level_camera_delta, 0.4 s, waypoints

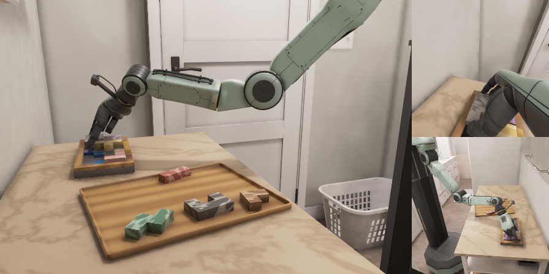R -358 265 1020, -52 84 -14, -28 -1 96, 51, tips 19 9 149, 19 104 150, 8 54 76, -13 52 67. Base. Camera 316, 0 25 97, 100 1 0

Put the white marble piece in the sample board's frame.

R500502502500501500485t502531495i503469496m500500500r500500500 B501500500
